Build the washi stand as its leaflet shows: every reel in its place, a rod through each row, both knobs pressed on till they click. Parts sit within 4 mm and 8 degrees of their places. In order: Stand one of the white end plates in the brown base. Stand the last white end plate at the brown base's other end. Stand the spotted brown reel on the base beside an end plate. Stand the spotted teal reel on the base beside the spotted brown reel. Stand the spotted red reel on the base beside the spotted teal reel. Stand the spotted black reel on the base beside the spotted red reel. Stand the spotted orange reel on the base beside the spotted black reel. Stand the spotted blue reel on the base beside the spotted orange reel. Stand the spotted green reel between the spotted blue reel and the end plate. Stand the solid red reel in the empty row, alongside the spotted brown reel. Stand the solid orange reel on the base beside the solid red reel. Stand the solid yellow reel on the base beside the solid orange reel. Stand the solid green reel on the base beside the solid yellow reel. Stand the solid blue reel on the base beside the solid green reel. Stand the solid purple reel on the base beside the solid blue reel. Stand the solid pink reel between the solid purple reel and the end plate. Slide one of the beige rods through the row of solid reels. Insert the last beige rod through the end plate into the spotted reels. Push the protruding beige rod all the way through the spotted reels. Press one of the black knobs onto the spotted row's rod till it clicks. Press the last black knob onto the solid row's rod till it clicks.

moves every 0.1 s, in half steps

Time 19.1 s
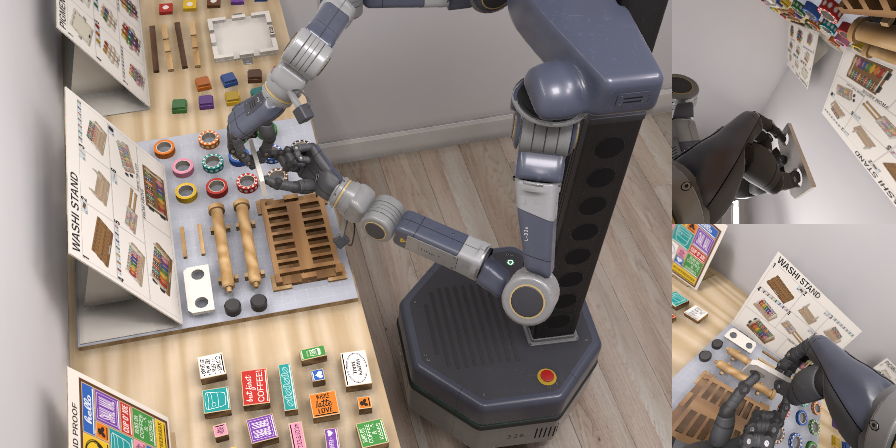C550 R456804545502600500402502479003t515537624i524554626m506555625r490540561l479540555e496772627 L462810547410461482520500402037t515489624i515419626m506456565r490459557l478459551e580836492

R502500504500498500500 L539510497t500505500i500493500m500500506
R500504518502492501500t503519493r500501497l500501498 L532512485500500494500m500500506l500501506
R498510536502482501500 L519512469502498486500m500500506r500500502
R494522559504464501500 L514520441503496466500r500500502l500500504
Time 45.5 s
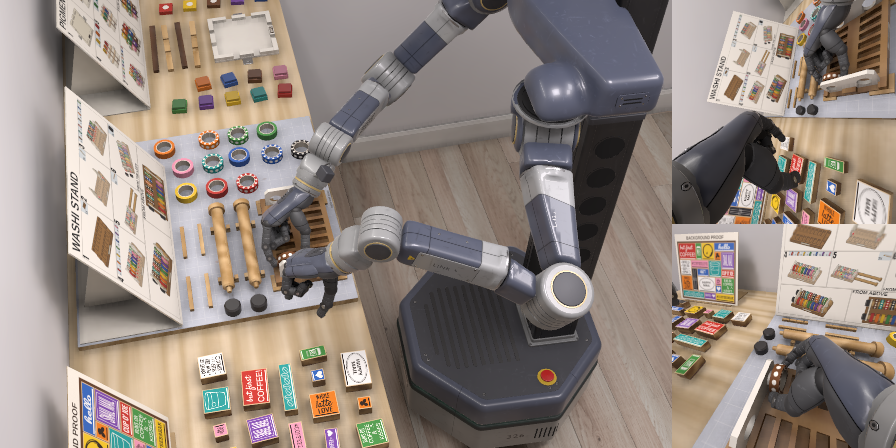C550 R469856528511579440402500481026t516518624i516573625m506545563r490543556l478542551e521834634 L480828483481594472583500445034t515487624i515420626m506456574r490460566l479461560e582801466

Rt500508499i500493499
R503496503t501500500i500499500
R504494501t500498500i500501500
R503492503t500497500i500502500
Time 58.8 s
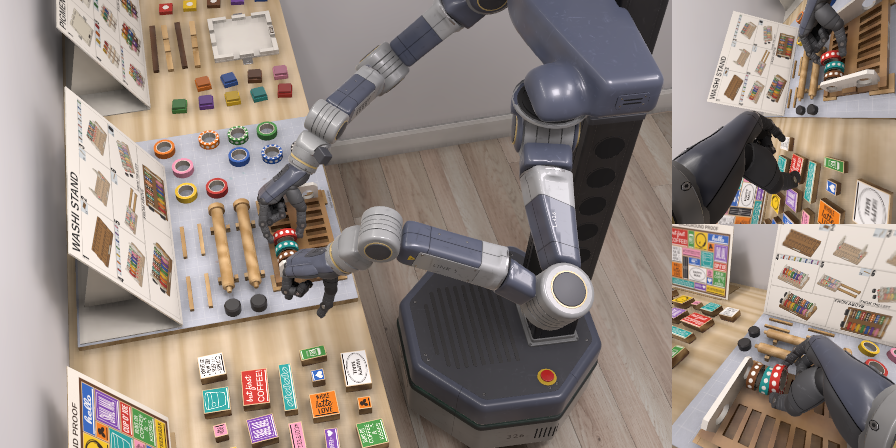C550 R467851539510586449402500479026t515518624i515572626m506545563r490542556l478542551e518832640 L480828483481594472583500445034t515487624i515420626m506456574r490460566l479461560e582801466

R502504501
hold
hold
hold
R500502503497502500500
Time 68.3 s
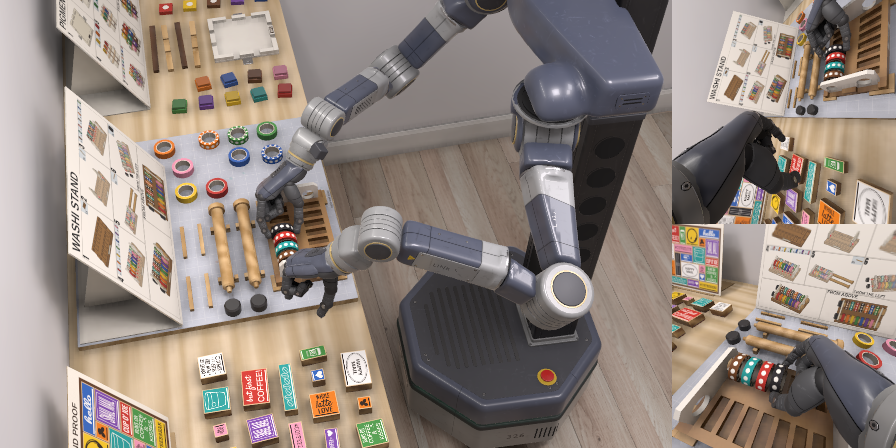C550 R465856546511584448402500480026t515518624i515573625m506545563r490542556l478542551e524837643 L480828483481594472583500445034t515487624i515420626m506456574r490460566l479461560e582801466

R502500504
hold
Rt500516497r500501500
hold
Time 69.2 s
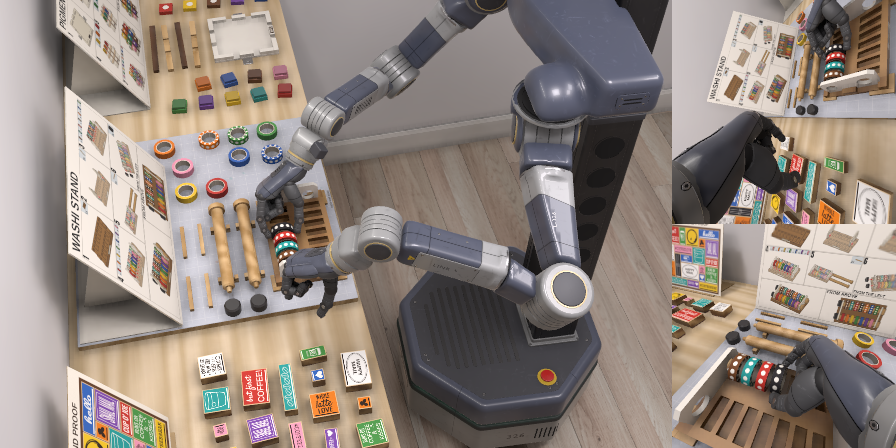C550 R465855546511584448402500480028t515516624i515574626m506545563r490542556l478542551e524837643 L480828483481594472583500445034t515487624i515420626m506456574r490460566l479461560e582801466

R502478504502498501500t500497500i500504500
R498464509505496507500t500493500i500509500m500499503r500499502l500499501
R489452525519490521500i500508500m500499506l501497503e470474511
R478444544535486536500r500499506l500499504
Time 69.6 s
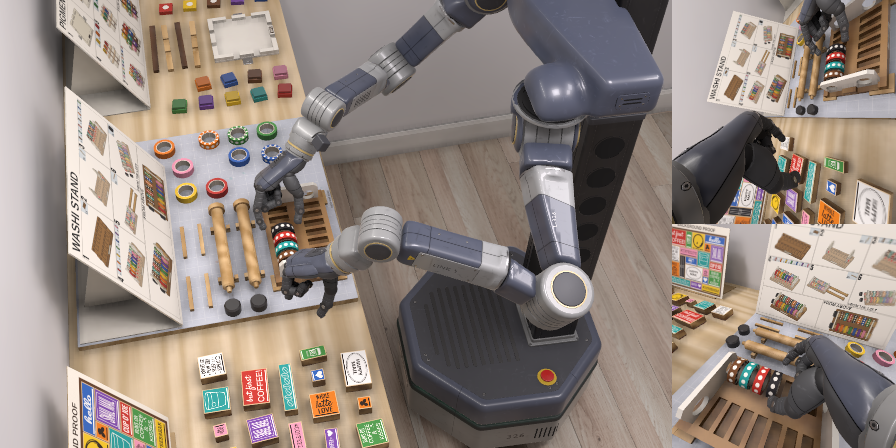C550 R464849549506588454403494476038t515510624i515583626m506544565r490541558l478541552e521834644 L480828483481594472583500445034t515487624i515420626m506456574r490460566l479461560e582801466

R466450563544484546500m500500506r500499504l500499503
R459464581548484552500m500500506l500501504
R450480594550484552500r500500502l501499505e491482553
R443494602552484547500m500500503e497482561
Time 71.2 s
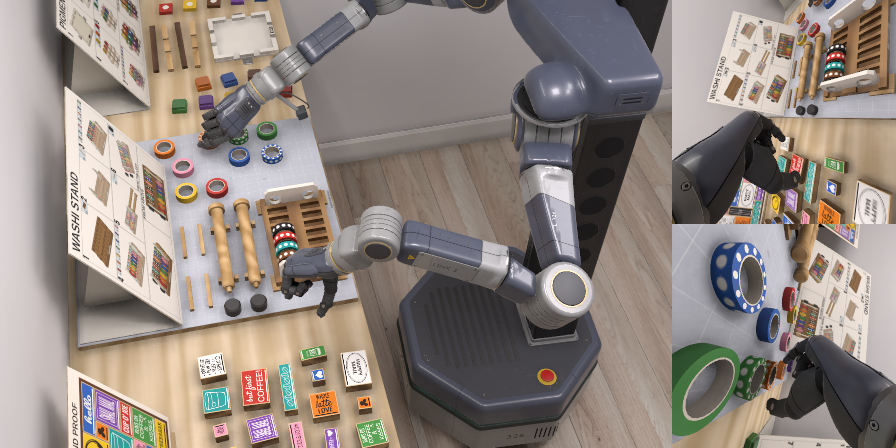C550 R422857617424560525469500405040t515509624i515584626m506543574r490540566l479539559e521813686 L479828483481594472583500445034t515487624i515420626m506456574r490460566l479461560e582801466

R503500500500500500500
R503498500
hold
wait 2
R500508500t500504500i500497500
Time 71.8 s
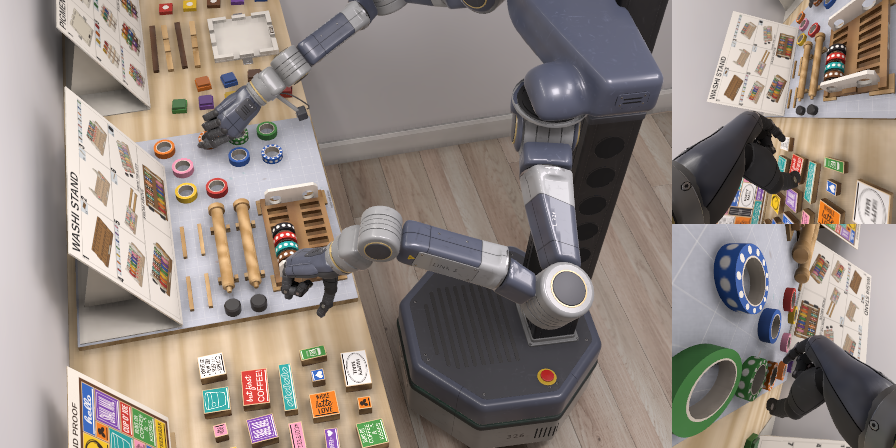C550 R423857617424560525469500405040t515509624i515584626m506543574r490540566l479539559e521813686 L479828483481594472583500445034t515487624i515420626m506456574r490460566l479461560e582801466

R500518500t500505500i500496500
R498520499t500505500i500496500
R498518499t500504500i500496500
R500510500t500503500i500495500
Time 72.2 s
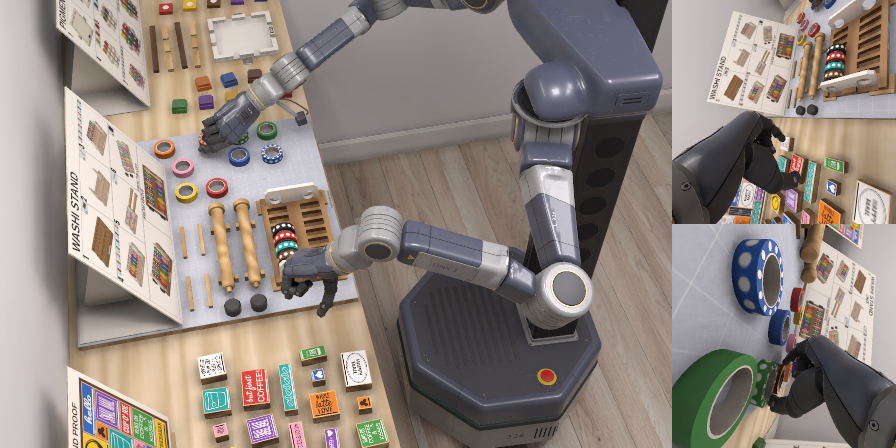C550 R422861617424560525469500405033t515514624i515580626m506543574r490540566l479539559e521816684 L479828483481594472583500445034t515487624i515420626m506456574r490460566l479461560e582801466

R502502501t500503500i500495500
Rt500504500i500494500
R502496501t500504500i500494500
R503484500497502497500t500504500i500497500
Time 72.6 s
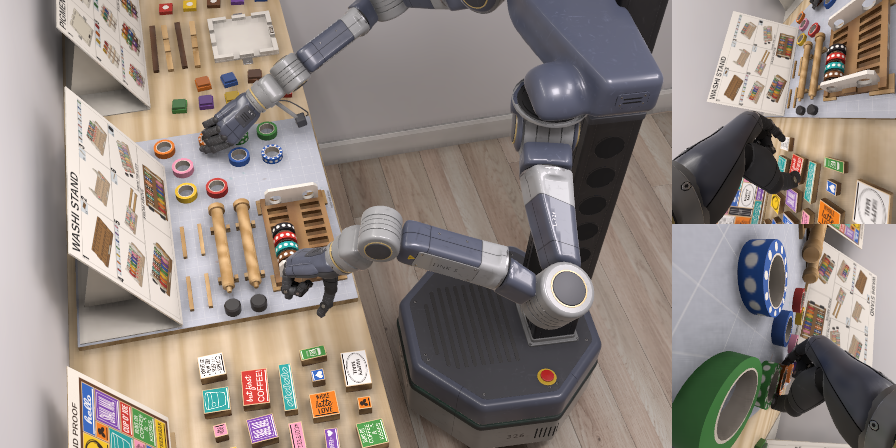C550 R422861617424560525469500405027t515517624i515574626m506543574r490540566l479539559e521816684 L480828483481594472583500445034t515487624i515420626m506456574r490460566l479461560e582801466

R507470495495504493500t501505500i501494499
R516460485484510481500t501511498i501488497m500500497r500500497l500500498
R526458470471516469500t501516497i502483496
R534464461463520460500i502485497m500500497l501500497
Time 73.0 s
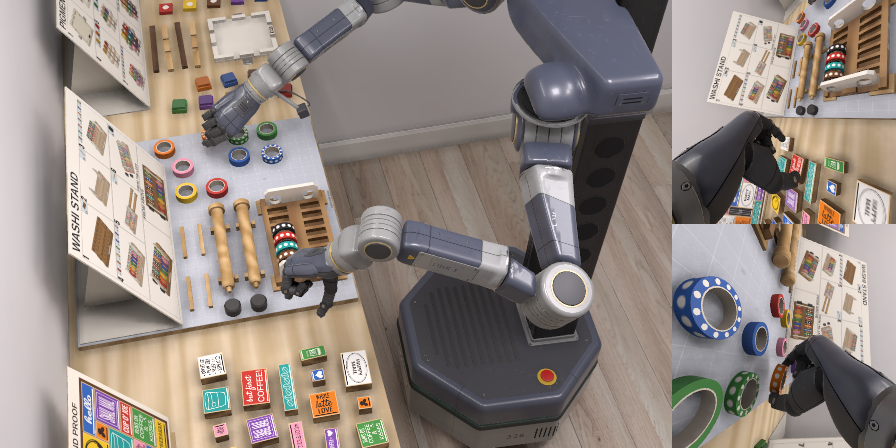C550 R425854613435573522461493408026t515517624i515572625m506543572r491540564l479539558e518811685 L479828483481594472583500445034t515487624i515420626m506456574r490460566l479461560e582801466

R538472456461522456500t501517497i502484497m500500497r500500497l501501497
R541482453463522454500t501517497m500500497
R541490453463522454500m500500497r499500497l500500498
R539494455460524455500m500500497r499500497l500500498e492510482
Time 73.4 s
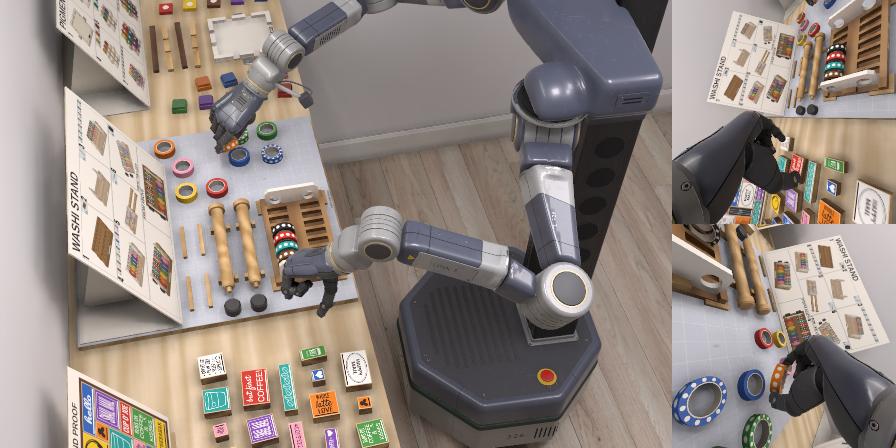C550 R435851602467594506442485420025t515518624i515572626m506543568r490540561l479540555e515810681 L479828483481594472583500445034t515487624i515420626m506456574r490460566l479461560e582801466

R540498458460524455500e496514483
R540498458461522456500m500500497r500501497l500501498e502520483
R541500456461522456500e506526481
R540506458460522455500e510532482
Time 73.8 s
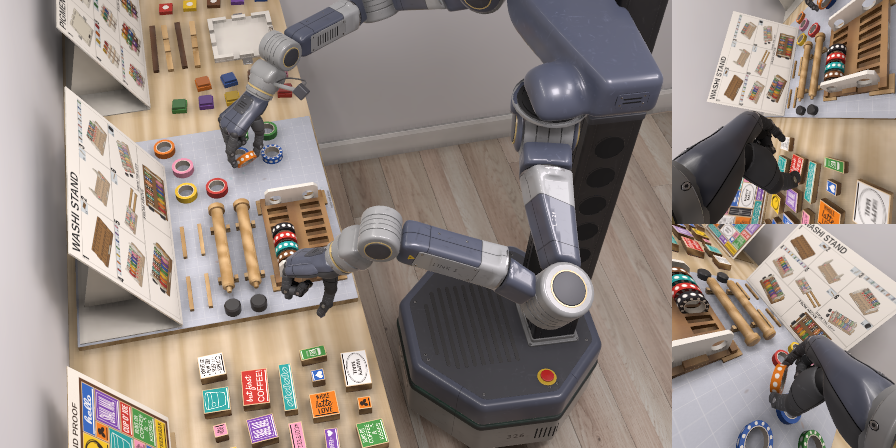C550 R445851591500598479424486437025t515518624i515572626m506544565r490541557l478541552e515815678 L479828483481594472583500445034t515487624i515420626m506456574r490460566l479461560e582801466

R540512460461522456500m500501498r500501499l500501499e516538482
R536518465463522460500e520540483
R532522469468518464500
R521524481478512476500m500501499r500501499l500500499
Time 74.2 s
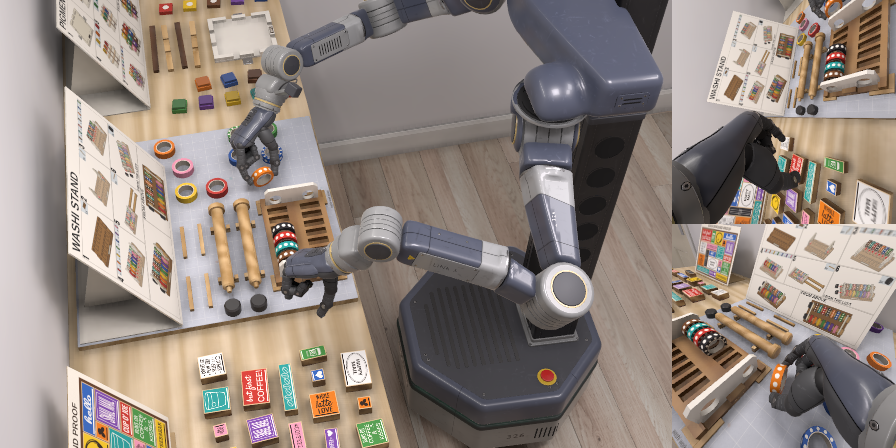C550 R454855582523584451412497453026t515518624i515572626m506545563r490542557l478542552e520823674 L480828483481594472583500445034t515487624i515420626m506456574r490460566l479461560e582801466

R511520491488506487500
R505510497
hold
R503500503
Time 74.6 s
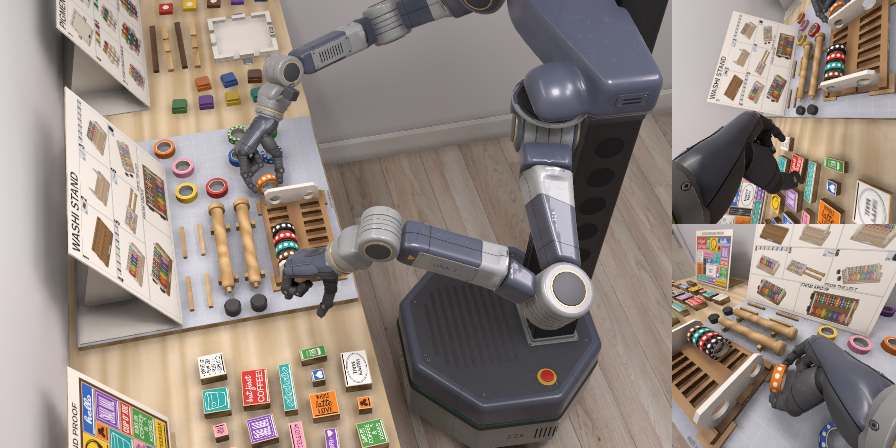C550 R455857580527580446411500455026t515518624i515572626m506545562r490542556l478541551e522826673 L479828483481594472583500445034t515487624i515420626m506456574r490460566l479461560e582801466

R503500503500502500500
hold
hold
R502498501502500501500t501513498i501488497
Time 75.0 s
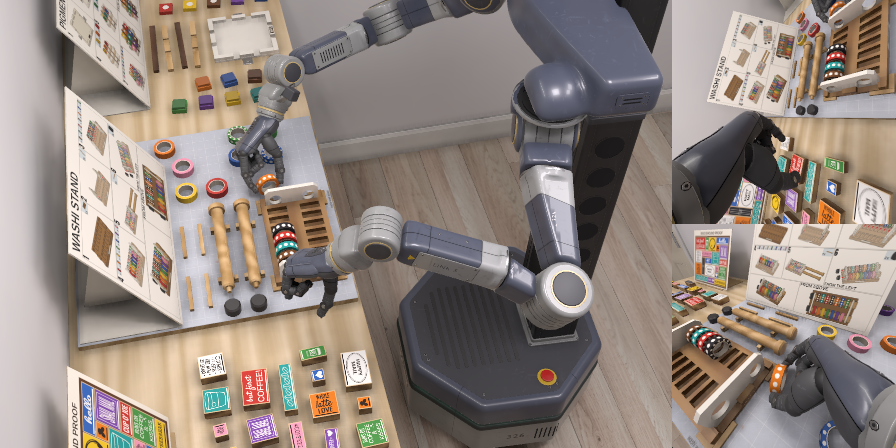C550 R455857580527580446410500456026t515518624i515572626m506545562r490542556l478541551e522826673 L480828483481594472583500445034t515487624i515420626m506456574r490460566l479461560e582801466

R503498503503500503500t500504499i500496499
R504498501509498505500t500499500i500501500
R504496498516498509500t500498500i500502500
R504496495528500514500t500497500i500503500
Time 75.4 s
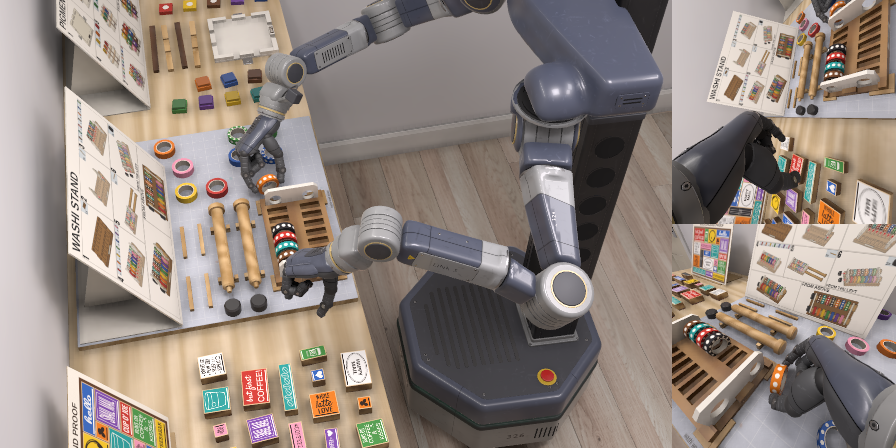C550 R455857580524584452411500455029t515516624i515574625m506545562r490542556l478541551e520824673 L480828483481594472583500445034t515487624i515420626m506456574r490460566l479461560e582801466

R505498494535500517500t500496500i500504500
R504496495529500515500t500495500i500507500m500499505r500500503l501499504
R504496498521500510500t500498500m500498507r500499504l500499503e478476494
Rm500499508r500498507l501498506
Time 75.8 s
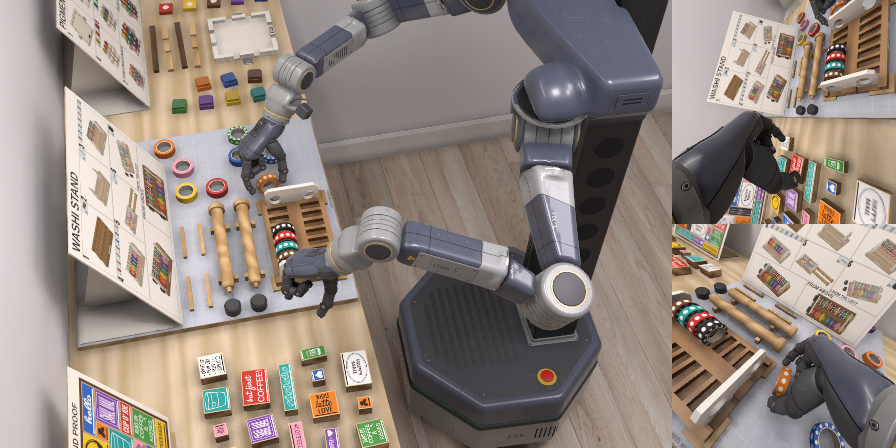C550 R456857580514595471411500455036t515511624i515581625m506544567r490542558l478540553e515819672 L480828483481594472583500445034t515487624i515420626m506456574r490460566l479461560e582801466

Rm500500506r500500504l500499503
Rm500500505r500500504l500500503
Rr500500502l500500502
Rr500500502l501499502
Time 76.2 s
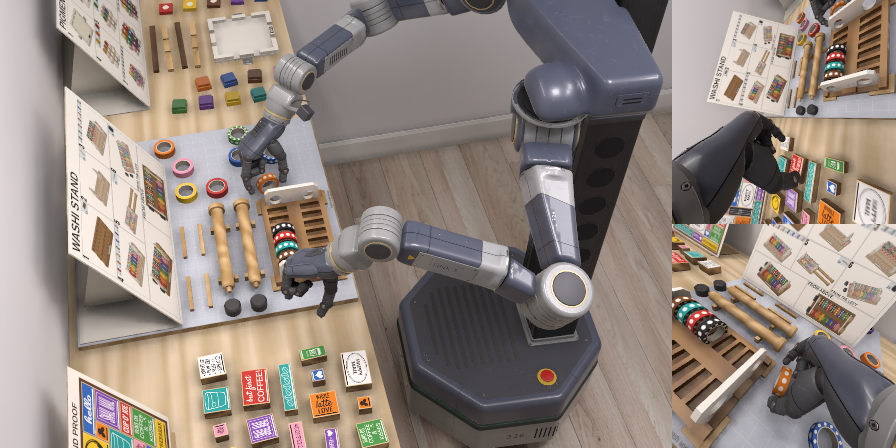C550 R456857580514595472411500455036t515512624i515582625m506543574r490541564l478539558e515818672 L479828483481594472583500445034t515487624i515420626m506456574r490460566l479461560e582801466

Rr500500502l501500502
hold
Rr500499501l500500501
Rt500504500i500496500
R500500506502502501500t500505500i500495500
R502500510i500495500
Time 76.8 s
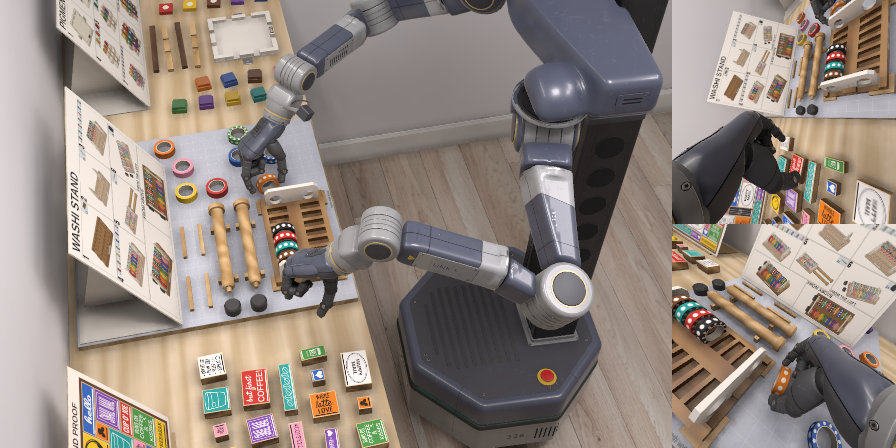C550 R456858580513595473410500456031t515515624i515578625m506543574r490540566l479539560e515818672 L479828483481594472583500445034t515487624i515420626m506456574r490460566l479461560e582801466

Rt500504500i500495500
R503496503t500504500i500495500
R503486500500500503500i500495500
R504468498499502507500t500502500i500497500
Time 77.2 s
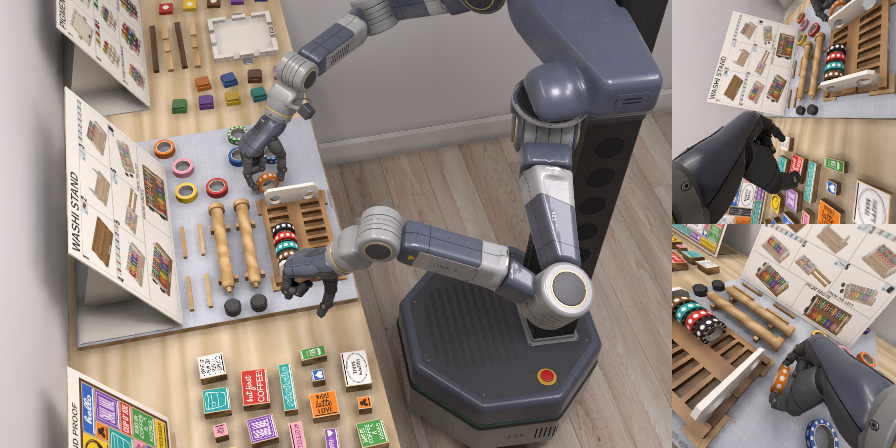C550 R456856580512595473410499456027t515517624i515575626m506543574r490540566l479539560e515818673 L479828483481594472583500445034t515487624i515420626m506456574r490460566l479461560e582801466

R509444489496508520500t501508499i501491499m500500498r500500498l500500498
R517424475495516533500t501515497i502486497m500500497r500500497l501500497
R526420449497524540500t501516497i502485496m500500497
R531430424500528537500t501518497i502483496m500500497r500500497l501501497e471508427
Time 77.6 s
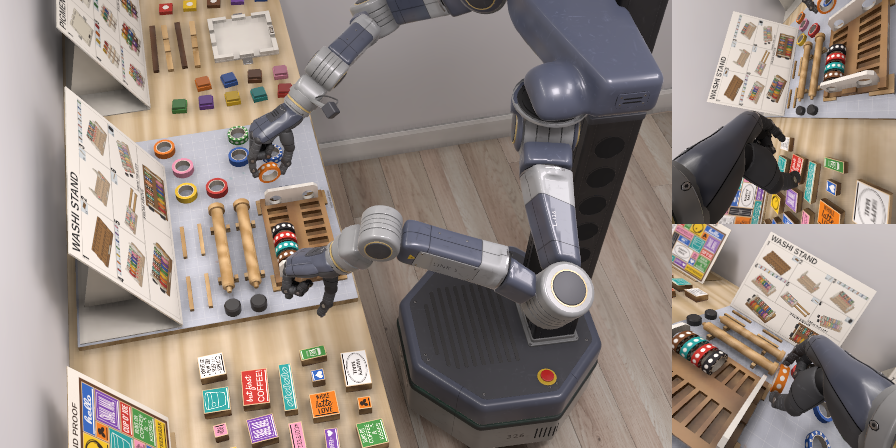C550 R459840572484594471408475469025t515518624i515573625m507544571r490540563l479539557e515820670 L480828484481594471583500445034t515487624i515420626m506456574r490460566l479461560e582801466

R529468406509526511500t501517497m500500497r500500497e445484389
R524512399520522480500m500500497l500500498e439464363
R518546415523514467500m500500497r500500497l500500498e460466375
R514562441520506467500e484480409
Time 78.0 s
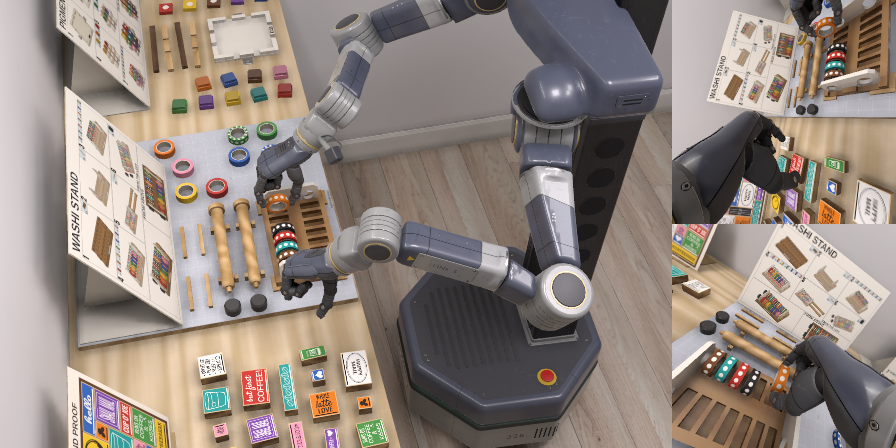C550 R464845553495599486402492480025t515518624i515573625m507544567r491540560l479540554e504815645 L479828483481594472583500445034t515487624i515420626m506456574r490460566l479461560e582801466

R506554471511502478500m500500497r500501497l500501498e498496451
R504534493505500491500e503504481
R502516501e503504497
Rm500501498r499501499l500501498
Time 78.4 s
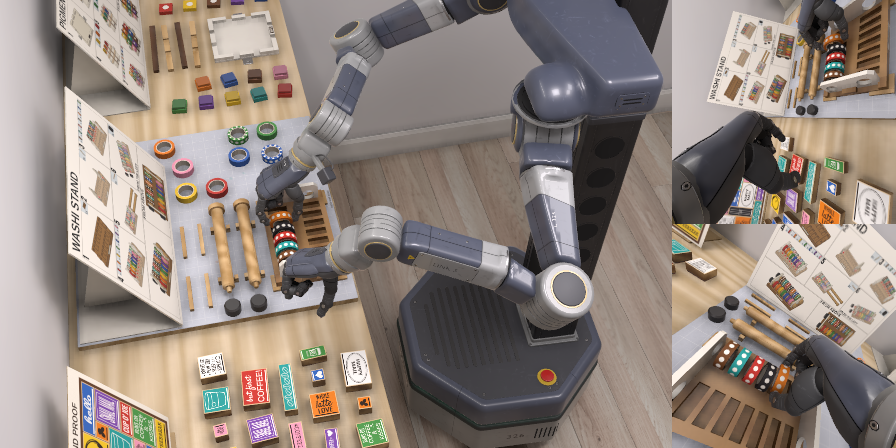C550 R464852550502600490402500480025t515518624i515573625m507544565r491541557l479540552e504814638 L480828483481594471583500445034t515487624i515420626m506456574r490460566l479461560e582801466

R502500501
hold
Rr500501499
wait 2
R502500504497500500500
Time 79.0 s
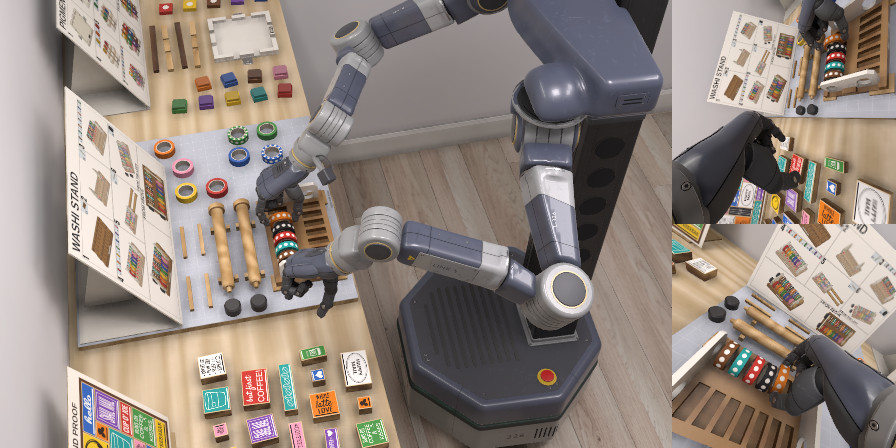C550 R464852550501600490402500480025t515518624i515573625m507545563r490542556l478541551e504814638 L480828483481594472583500445034t515487624i515420626m506456574r490460566l479461560e582801466

R502504504496500499500
R502504504
R500504503
R500502500
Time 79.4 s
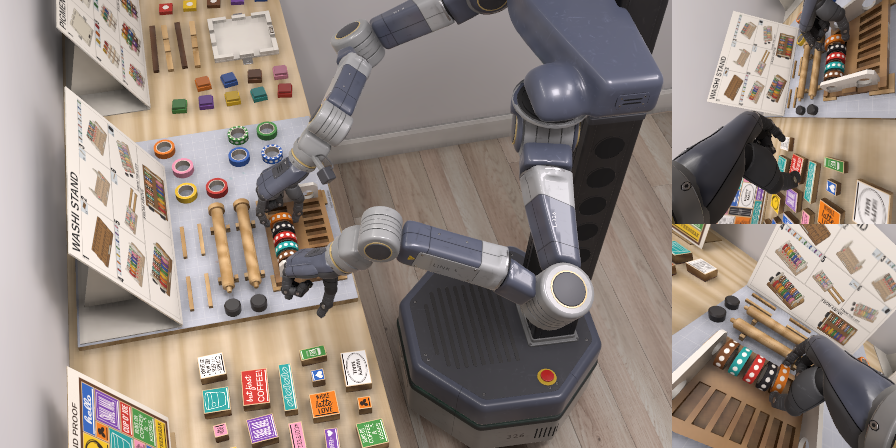C550 R464853551502599489402500480025t515518624i515573625m507545563r490542556l478541551e505816639 L480828483481594472583500445034t515487624i515420626m506456574r490460566l479461560e582801466

R501502498
R503502500497500500500
R502502504493500499500
R502504507490500496500
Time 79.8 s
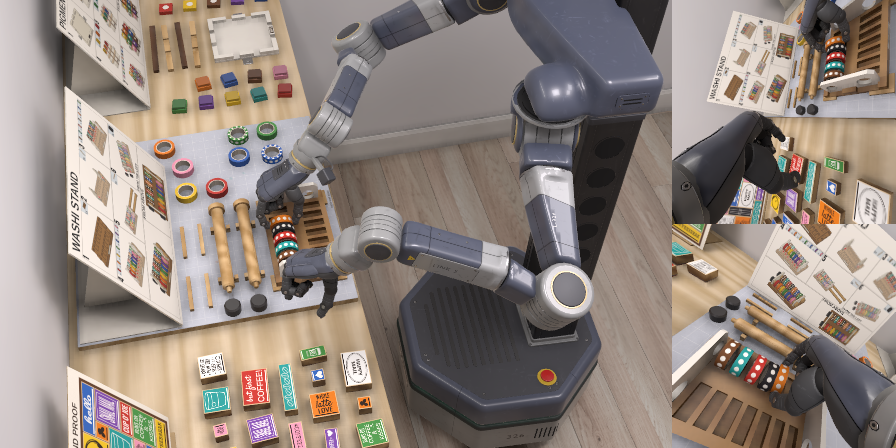C550 R464854550502599486402500480025t515518624i515573625m507545563r490542556l478541551e506817639 L480828483481594472583500445034t515487624i515420626m506456574r490460566l479461560e582801466

R501506508487500497500
R501506508489500498500
R500504506489500498500
R502502504
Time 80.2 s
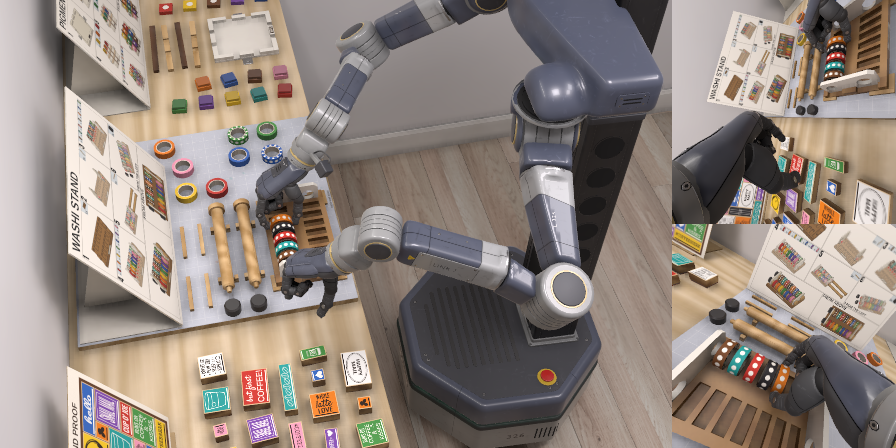C550 R464855551505597478402500480025t515518624i515573625m507545563r490542556l478541551e508820644 L479828483481594472583500445034t515487624i515420626m506456574r490460566l479461560e582801466

hold
hold
R502498501
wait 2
Rt501509499i501492499
R503496503t500499500i500499500
Rt500498500i500501500
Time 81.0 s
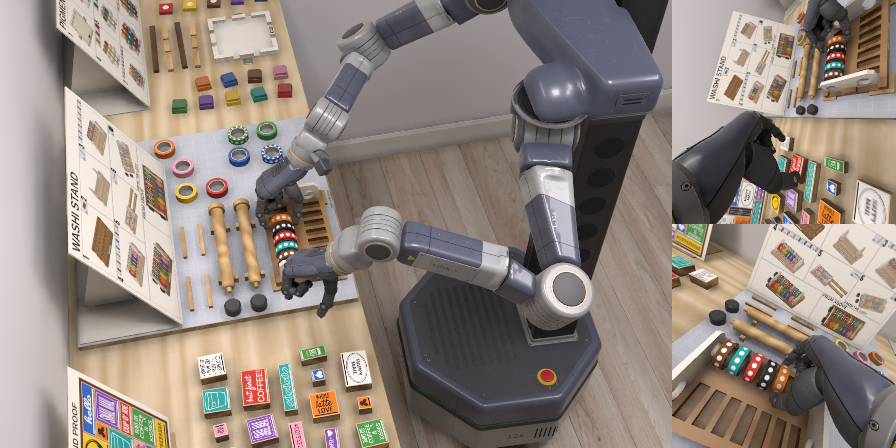C550 R464855551505597477402500480027t515518624i515574625m507545563r490542556l478541551e508820644 L480828483481594472583500445034t515487624i515420626m506456574r490460566l479461560e582801466

R503492503t500497500i500503500
R502482504t500497500i500504500
R501468508505496504500t500493500i500508500m500499503r500499502l500499501
R499454526516488512500i500508500m500500506r500497503l500498505e480466511
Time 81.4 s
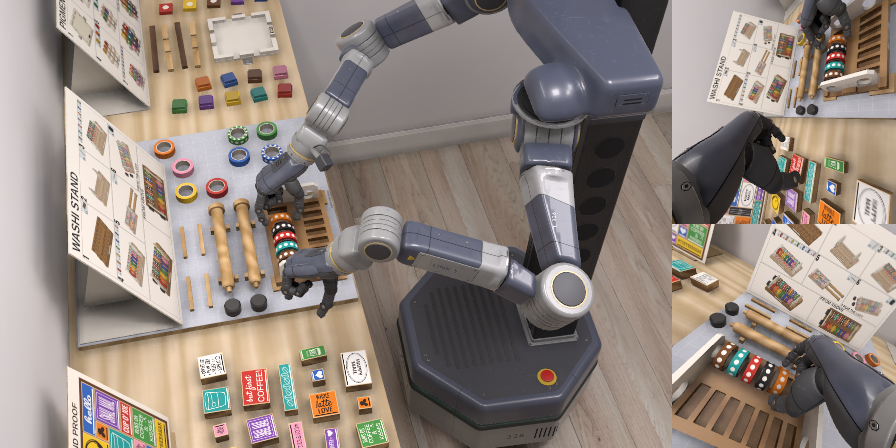C550 R464851552504598478402499479033t515513624i515579625m507544564r490542556l478541551e507819644 L479828483481594472583500445034t515487624i515420626m506456574r490460566l479461560e582801466

R498446548530480521500m500498507r500499506
R498452567539474526500m500500506r500499504
R497466577542470528500m500500505r500500503l501500502
R496484584543468530500r500500502l501500502e493466554
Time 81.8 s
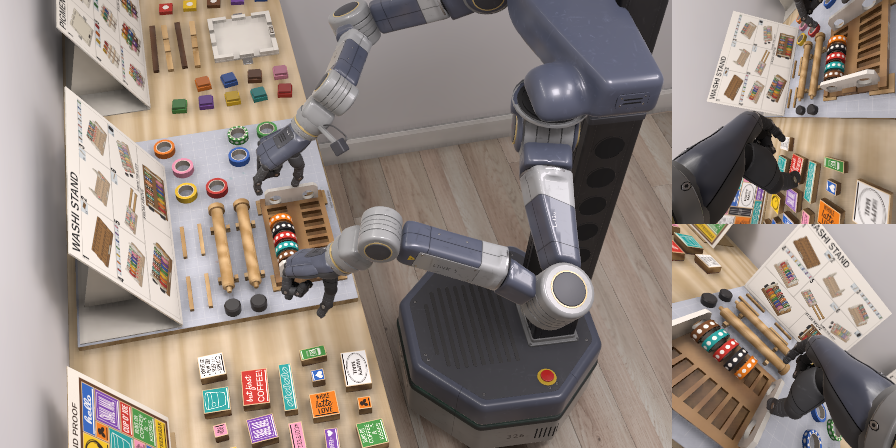C550 R463841566487599504409490459040t515509624i515584625m507543572r490540562l478539556e503811652 L480828483481594472583500445034t515487624i515420626m506456574r490460566l479461560e582801466

R495496588546468529500r500500502e497466564
R495502588546470529500m500500501r500500502l500500502e505472565
R495506588545470531500r500500502l500500502e510472567
R496520587543470530500r500500502e518474571
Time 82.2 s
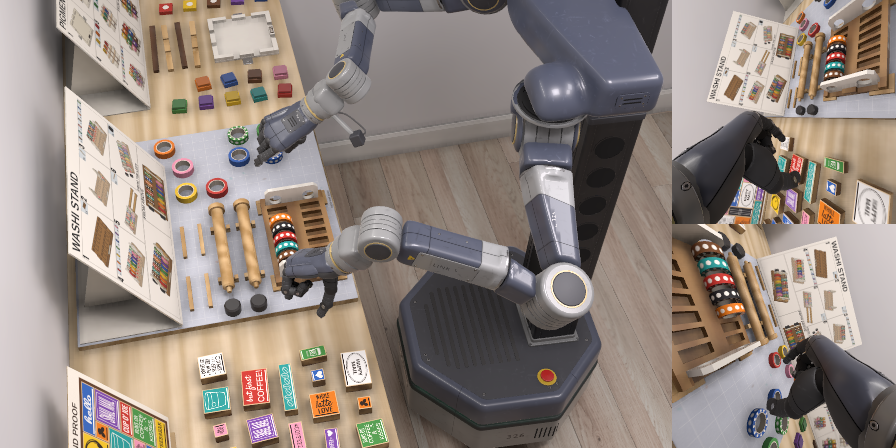C550 R460841586460586531425488435040t515509624i515584625m507544574r490540564l479539558e504804667 L479828483481594472583500445034t515487624i515420626m506456574r490460566l479461560e582801466

R498536585545470528500
R498554575541472525500
R500566561534476522500
R500558537521484516500
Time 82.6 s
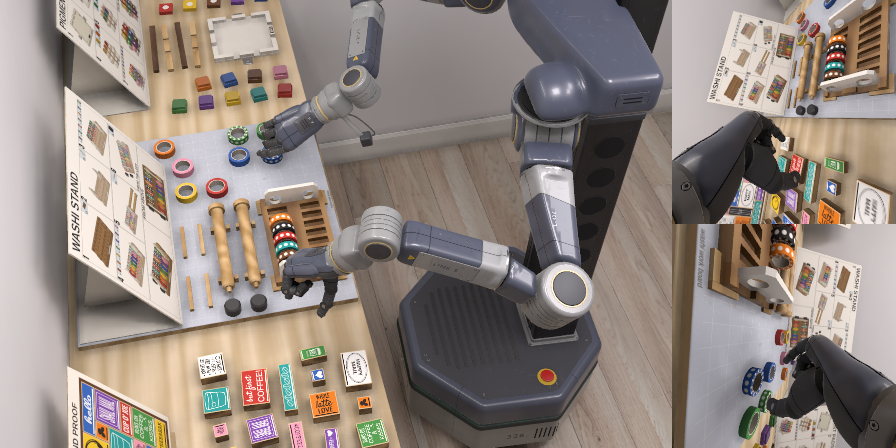C550 R458852603437564543442498418040t515509624i515584625m507544574r490540566l479539559e510802679 L480828483481594472583500445034t515487624i515420626m506456574r490460566l479461560e582801466

R500538518509492508500e506506505
R502518507504498501500
R502504501
hold
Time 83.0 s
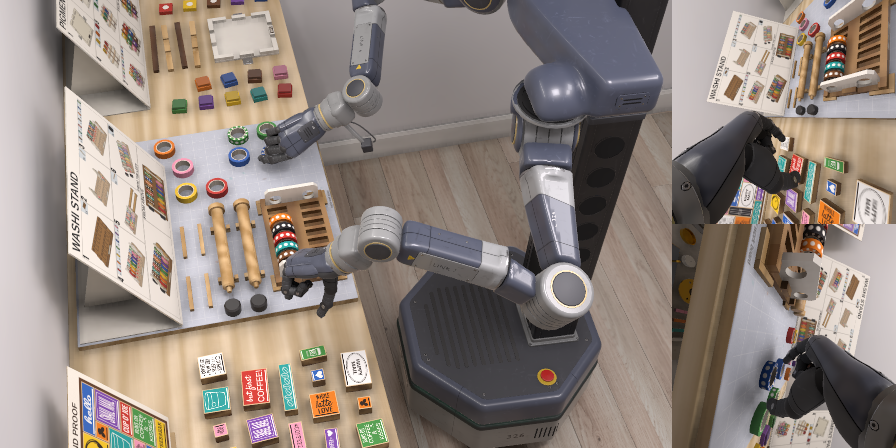C550 R458857605433560544445500416040t515509624i515584625m507544574r490540566l479539559e510803680 L479828483481594472583500445034t515487624i515420626m506456574r490460566l479461560e582802466

hold
hold
R502510501t500505500i500495500
R499520502499500502500
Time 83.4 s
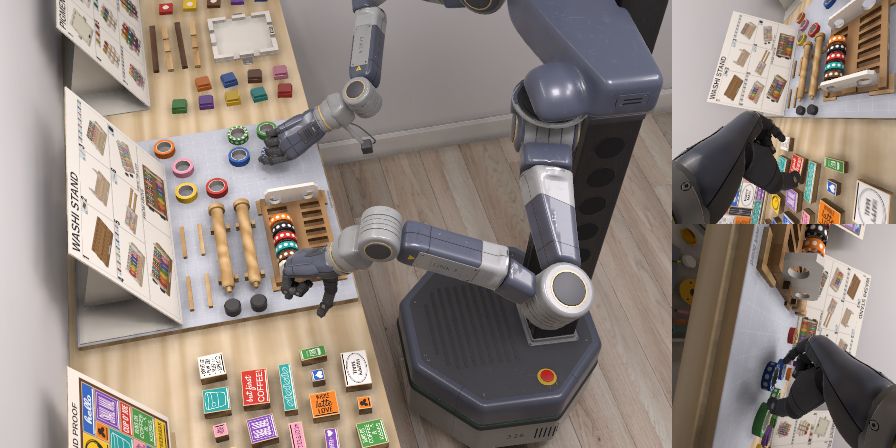C550 R458858605433560544445500416037t515511624i515582625m507544574r490540566l479539559e511803680 L480828483481594472583500445034t515487624i515420626m506456574r490460566l479461560e582802466

R499522502i500495500
R500518500t500504500i500495500
Ri500495500
R502502501t500503500i500495500
